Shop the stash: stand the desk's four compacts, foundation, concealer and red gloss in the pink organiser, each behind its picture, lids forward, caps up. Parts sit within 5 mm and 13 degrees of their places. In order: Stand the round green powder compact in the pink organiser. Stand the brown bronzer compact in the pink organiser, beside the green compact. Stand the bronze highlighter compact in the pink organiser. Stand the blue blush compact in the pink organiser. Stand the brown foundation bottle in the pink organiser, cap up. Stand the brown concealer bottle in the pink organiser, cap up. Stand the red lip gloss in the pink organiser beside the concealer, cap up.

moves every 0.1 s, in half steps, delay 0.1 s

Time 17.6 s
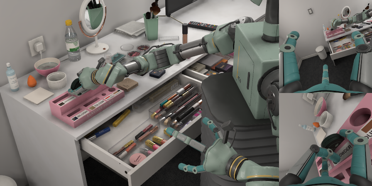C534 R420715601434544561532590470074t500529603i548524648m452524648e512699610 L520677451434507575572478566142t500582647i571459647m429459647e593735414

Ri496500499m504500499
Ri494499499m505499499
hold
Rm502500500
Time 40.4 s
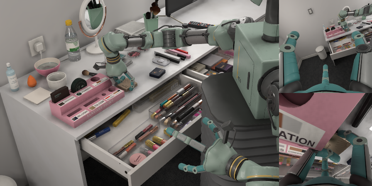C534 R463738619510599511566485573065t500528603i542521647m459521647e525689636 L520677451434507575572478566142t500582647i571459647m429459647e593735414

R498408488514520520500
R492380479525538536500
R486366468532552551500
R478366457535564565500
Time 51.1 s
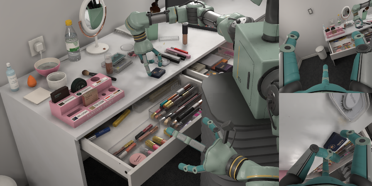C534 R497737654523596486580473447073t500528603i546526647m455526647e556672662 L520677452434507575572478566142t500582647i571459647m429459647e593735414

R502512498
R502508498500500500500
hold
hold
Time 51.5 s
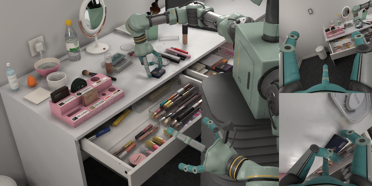C534 R497739654523596485580473447073t500528603i546526647m455526647e556673661 L520677452434507575572478566142t500582647i571459647m429459647e593735414

hold
hold
Ri496498500m503498500
Ri490495501m510494501
Ri490495501
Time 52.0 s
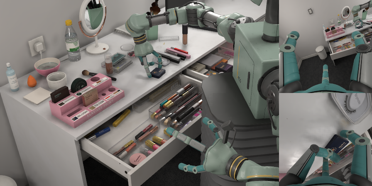C534 R497739654523596485580472447071t500528603i544525647m456526647e556673661 L520677452434507575572478566142t500582647i571459647m429459647e593735414

Ri491495500m509494500
Ri490494500m511494500
Ri489495499m511494499
Ri489497499m511495499
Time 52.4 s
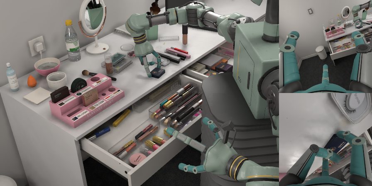C534 R497739654523596485580472447063t500528603i539520648m460522648e556673661 L520677451434507575572478566142t500582647i571459647m429459647e593735414

Rm510496499
Ri490498499
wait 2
R502484498
R498466492502500502500
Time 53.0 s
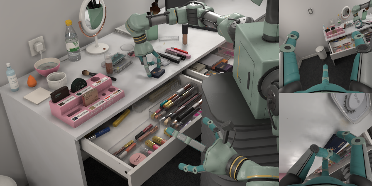C534 R497739654523596485580472447062t500528603i539520648m460521648e556673661 L520677451434507575572478566142t500582647i571459647m429459647e593735414

R483444475508502509500
R464428450516502517500
R440418422523502526500
R420414401530504531500
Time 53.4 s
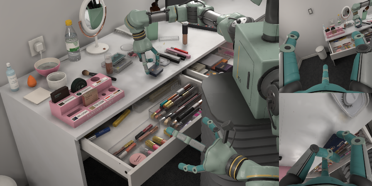C534 R495732652520597488581477445061t500528603i539520648m460519648e555671662 L520677452434507575572478566142t500582647i571459647m429459647e593735414

R407414388533504534500
R402416384533506536500
R402418382532504539500
R404420380532504539500
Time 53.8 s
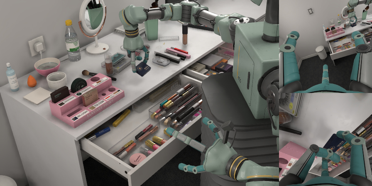C534 R480718635501600506581503442061t500528603i539520648m460519648e545668657 L520677451434507575572478566142t500582647i571459647m429459647e593735414

R401424379532504539500
R401428377532506539500
R398434375532506541500
R398440373533504543500
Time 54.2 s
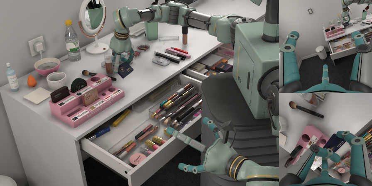C534 R462706616480595525576531443061t500528603i539520648m460519648e528664645 L520677452434507575572478566142t500582647i571459647m429459647e593735414

R396450371535504544500
R395460369536504548500
R395478369539504554500
R395502369542504557500
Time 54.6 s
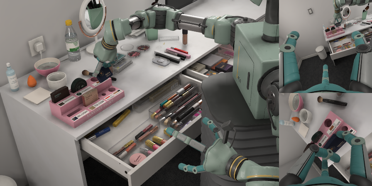C534 R443696596459580543563559450061t500528603i539520648m460519648e511659625 L520677451434507575572478566142t500582647i571459647m429459647e593735414

R404540380544502561500
R416572392544502561500
R440594420538500552500
R463596448528498541500
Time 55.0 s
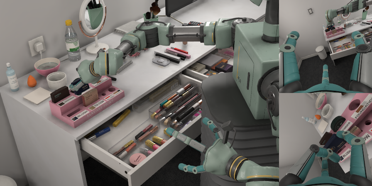C534 R425699576438550561538587467061t500528603i539520648m460519648e500669599 L520677451434507575572478566142t500582647i571459647m429459647e593735414

R485582476517498525500
R498562492
R504536499
hold
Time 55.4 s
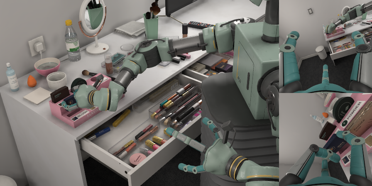C534 R419713569430529566520596479061t500528603i539520648m460519648e500681587 L520677452434507575572478566142t500582647i571459647m429459647e593735414

R506506499
hold
hold
hold
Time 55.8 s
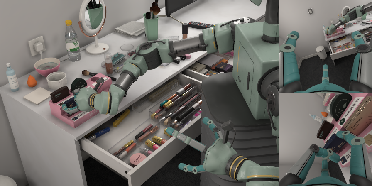C534 R419715569430529566520596480061t500528603i539520648m460519648e500682587 L520677451434507575572478566142t500582647i571459647m429459647e593735414

R506502501
R506506501502500498500
R508510500
R508512498502498498500
R508512498502498498500
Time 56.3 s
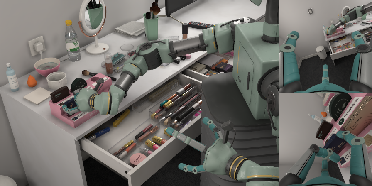C534 R419716570430529566521596480061t500528603i539520648m460519648e500682587 L520677451434507575572478566142t500582647i571459647m429459647e593735414

R506512499
R506512499
R506512499
R506514499
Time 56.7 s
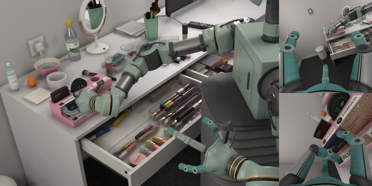C534 R419718570430529565522596481061t500528603i539520648m460519648e500683587 L520677452434507575572478566142t500582647i571459647m429459647e593735414

R506514499
R506514499
R506512499
R506512499
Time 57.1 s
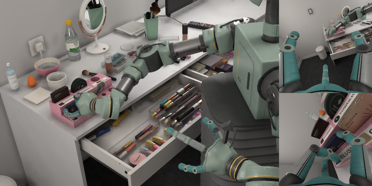C534 R419721570430530565523596481061t500528603i539520648m460519648e501685586 L520677451434507575572478566142t500582647i571459647m429459647e593735414

R506512497
R506512497
R506512499
R506510499
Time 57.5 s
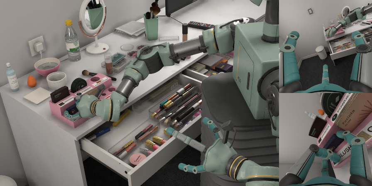C534 R419723570430530565522596481061t500528603i539520648m460519648e501686586 L520677452434507575572478566142t500582647i571459647m429459647e593735414

hold
R506504499
R504498499500500500500
hold
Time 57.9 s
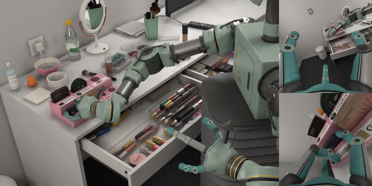C534 R419724570430529565522596481060t500528603i538518648m460518648e501687585 L520677451434507575572478566142t500582647i571459647m429459647e593735414

hold
R506498499
hold
hold
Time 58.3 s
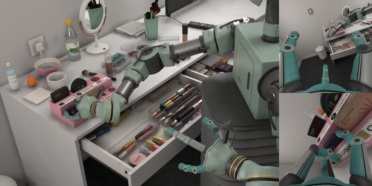C534 R419724570430529565522596481060t500528603i538518648m460518648e501686585 L520677452434507575572478566142t500582647i571459647m429459647e593735414

Ri501502500m499501500
Ri506504500m491505500
Ri509505500m488507500
Rm489507500
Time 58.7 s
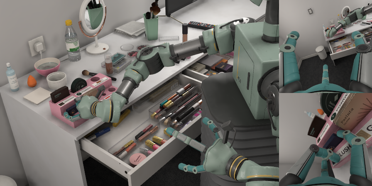C534 R419724570430529565522596481066t500528603i542520648m456520648e501687586 L520677451434507575572478566142t500582647i571459647m429459647e593735414

Ri500502499m499503499
Ri496500499m505500499
Rm507499499
Ri497500499m504500499
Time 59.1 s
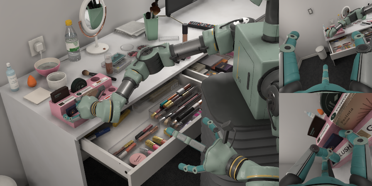C534 R419724570430529565522596481071t500528603i543523647m453524648e501687586 L520677451434507575572478566142t500582647i571459647m429459647e593735414

hold
Rm501501500
hold
hold
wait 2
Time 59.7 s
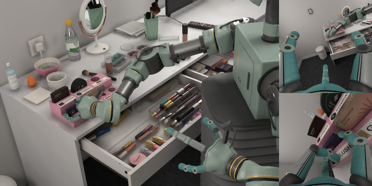C534 R419724570430529565522596481068t500528603i541523647m456525647e501687586 L520677451434507575572478566142t500582647i571459647m429459647e593735414

R506498501
hold
hold
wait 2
R513494491
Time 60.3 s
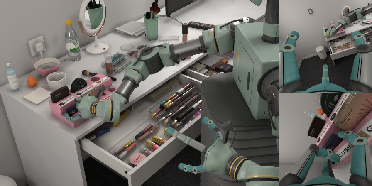C534 R419724570430529565522596481068t500528603i541523647m456525647e501687586 L520677452434507575572478566142t500582647i571459647m429459647e593735414

R520490486
R530484476
R535482471
R534482473
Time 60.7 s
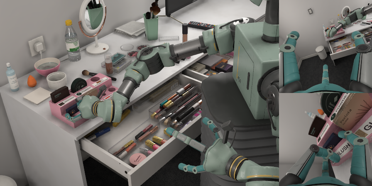C534 R421723568430529565522596481068t500528603i541523647m456525647e501687586 L520677451434507575572478566142t500582647i571459647m429459647e593735414

R528486476
R520490486
hold
hold
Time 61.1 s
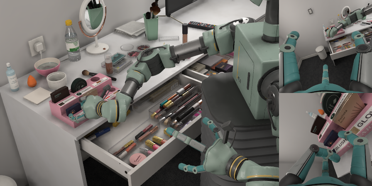C534 R425721564430529565522596481068t500528603i541523647m456525647e502689585 L520677451434507575572478566142t500582647i571459647m429459647e593735414

hold
R518494507492504500500t500489516i487494500m516491499
R532488518480506502500t500457539i492496500m511494500
R550474539466512503500t500444539
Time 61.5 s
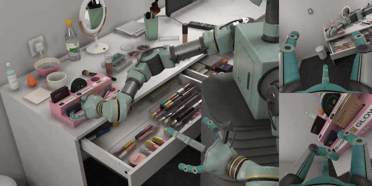C534 R426720565431531565522595479055t500522612i536520647m463521647e502689586 L520677451434507575572478566142t500582647i571459647m429459647e593735414

R562462559454516505500t500449525
R570444586446520504500t500469508e528500613
R570434611444524505500t500486502e535484630
R564428630444526505500e541464639
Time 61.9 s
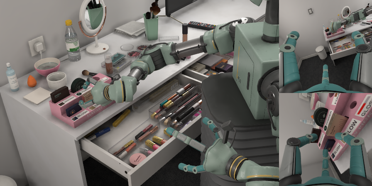C534 R436715576435546560517586453059t500465646i533519647m467519647e505691599 L520677452434507575572478566142t500582647i571459647m429459647e593735414

R557428640446528504500e546436642
R550434645447530502500e556426640
R545440650451532499500
R544452652453532499500
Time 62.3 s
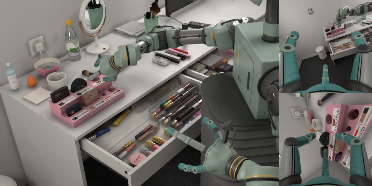C534 R444704599443563553506567426060t500462646i533519647m467519647e513682623 L520677452434507575572478566142t500582647i571459647m429459647e593735414

R540462657455534499500
R542478657455536499500
R542494657455538497500
R543516647458536496500e577506563
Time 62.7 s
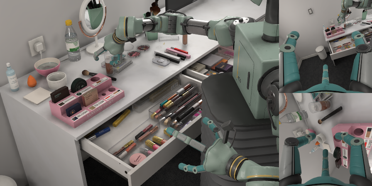C534 R451700626453577544490545411060t500462646i533519647m467519647e527675643 L520677452434507575572478566142t500582647i571459647m429459647e593735414

R537534629462534495500e566522544
R523552597475524497500
R509560566483516497500
R497558535
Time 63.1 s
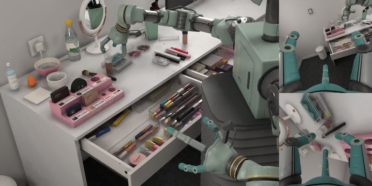C534 R456706647463586535475527407060t500462646i533519647m467519647e540676653 L520677452434507575572478566142t500582647i571459647m429459647e593735414

R493546518
R495528507
hold
hold
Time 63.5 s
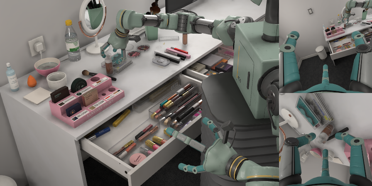C534 R455714651464587534473525407060t500462646i533519647m467519647e542679653 L520677451434507575572478566142t500582647i571459647m429459647e593735414

hold
R498508500
R493518507
R488530512
R487534515
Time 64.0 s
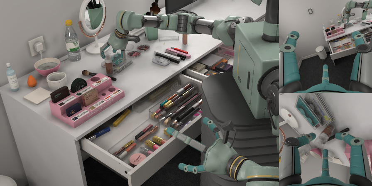C534 R454715651464587534473525407060t500462646i533519647m467519647e542680653 L520677451434507575572478566142t500582647i571459647m429459647e593735414

R486536513
R488536512
R488534512
R492530510
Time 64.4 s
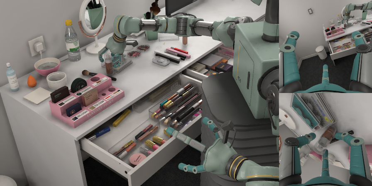C534 R451722654464587534473525407060t500462646i533519647m467519647e541683652 L520677452434507575572478566142t500582647i571459647m429459647e593735414

R495518505
hold
R502500498
hold
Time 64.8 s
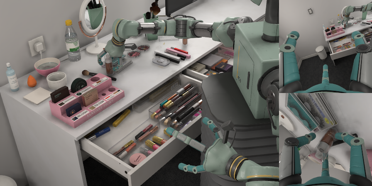C534 R450726656464587534473525407060t500462646i533519647m467519647e540684651 L520677452434507575572478566142t500582647i571459647m429459647e593735414

hold
hold
hold
R501496496
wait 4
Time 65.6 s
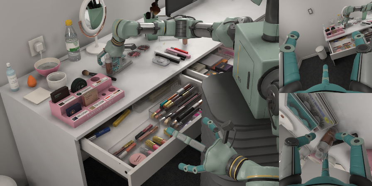C534 R449726656464587534473525407060t500462646i533519647m467519647e540685651 L520677451434507575572478566142t500582647i571459647m429459647e593735414

Rt500504500i496498500m505497500
hold
Rt500504500i496498500m505497500
Rt500504500i496498500m505497499
Rt500504500i496497500m505497500
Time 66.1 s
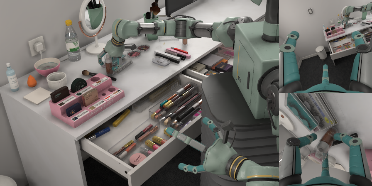C534 R449726656464587534473525407051t500466646i529517647m472516647e540685651 L520677452434507575572478566142t500582647i571459647m429459647e593735414

Rt500504500i496497500m505497500
Rt500504500i496497500m504498500
Rt500504500i495498500m505497500
Rt500504501i499500500m501500500
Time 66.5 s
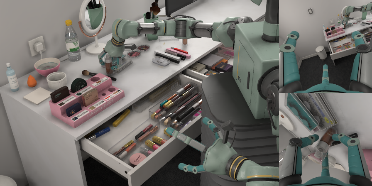C534 R449726656464587534473525407041t500471646i525514647m476513647e540685651 L520677451434507575572478566142t500582647i571459647m429459647e593735414

Rt500504500
Rt500505500
Rt500505498i491495497m510495496
Rt500509496i483491493m517490492
Rt500513493i478487489m523486488
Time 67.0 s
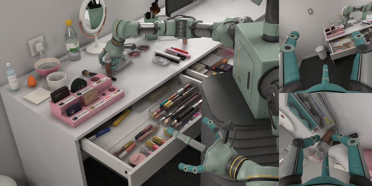C534 R449726656464587534473525407038t500476647i525514647m477514647e540685651 L520677452434507575572478566142t500582647i571459647m429459647e593735414

Rt500514494i479489490m521488490
hold
hold
R504482497m520488490
R503466495
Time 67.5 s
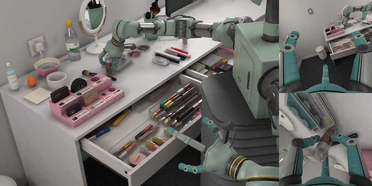C534 R449726656464587534473525407034t500476646i523512646m478512646e540685651 L520677452434507575572478566142t500582647i571459647m429459647e593735414

R499440484
R494420467
R486404436498500498500
R476398409
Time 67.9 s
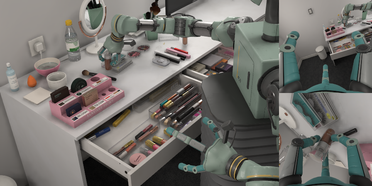C534 R449719654464587534473525407034t500476646i523512646m478512646e538682650 L520677452434507575572478566142t500582647i571459647m429459647e593735414

R469402384498500498500
R465410372498500498500
R464430366i480491490
R465454370497500496500
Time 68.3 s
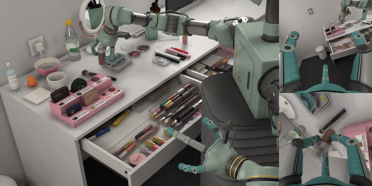C534 R444703637465588533473524407034t500476646i523512646m478512646e527676643 L520677451434507575572478566142t500582647i571459647m429459647e593735414

R472498395
R482534428
R495552462
R501546484498500500500 L504500499
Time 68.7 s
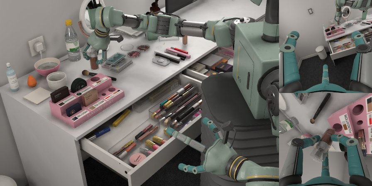C534 R438700619466589532474523406034t500476646i523512646m478512646e516673632 L520677451434507575572478566142t500582647i571459647m429459647e593735414

R505526493
hold
hold
hold
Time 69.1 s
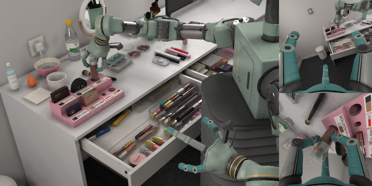C534 R437707617466589531474523406034t500476646i523512646m478512646e517676631 L520677452434507575572478566142t500582647i571459647m429459647e593735414

hold
hold
Ri480492491m519487491
hold
R506496499
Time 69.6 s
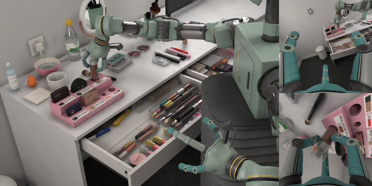C534 R437707617466589531474523406034t500476646i522513646m478512646e517677631 L520677452434507575572478566142t500582647i571459647m429459647e593735414

hold
Ri482490491m521488489
hold
hold
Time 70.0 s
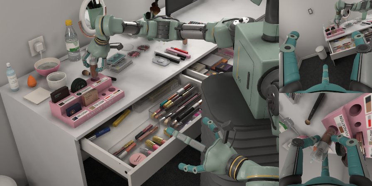C534 R438707618466589531474523406034t500476646i521513646m477512647e517677631 L520677452434507575572478566142t500582647i571459647m429459647e593735414

R505500495
R505504495502500500500
R505508495
R505510493
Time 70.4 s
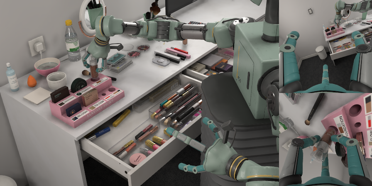C534 R438707617466589531474523406034t500476646i522513646m478512647e517677631 L520677452434507575572478566142t500582647i571459647m429459647e593735414

R503510493502500498500
R503510493
R503510495
R505512495
